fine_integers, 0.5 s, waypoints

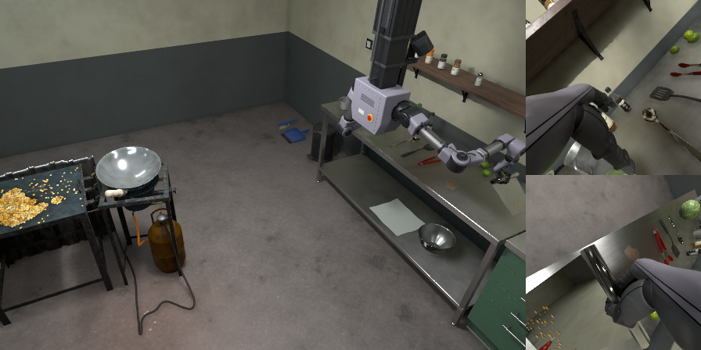R 431 -623 336, 32 -43 -85, -19 84 -50, 0, tips 16 38 122, 21 51 124, 5 52 124, -11 53 120, -29 52 108. L 440 271 301, 34 0 -94, -91 26 -33, 93, tips 15 8 124, 25 -101 126, 5 -101 125, -16 -101 122, -39 -98 105. Base. Camera -1466 -1603 1595, 33 73 -59, 91 -41 1
43052,-62269,33589,-3872,27619,-7118,0,1552,3813,12197,2082,5143,12403,500,5180,12414,-1136,5350,12042,-2909,5183,10772,43994,27053,30138,-17312,22573,-3051,9349,1496,771,12438,2541,-10052,12586,500,-10103,12526,-1565,-10116,12165,-3892,-9832,10470,0,0,0

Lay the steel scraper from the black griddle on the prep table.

42985,-62263,33755,-3914,27636,-7179,0,1508,6019,11292,1888,3224,11396,500,4493,12026,-1145,4960,11872,-2725,4915,10698,43955,27043,30066,-17316,22574,-3027,9321,1512,734,12446,2572,-10048,12588,500,-10090,12527,-1573,-10103,12167,-3912,-9829,10469,1017,158,178
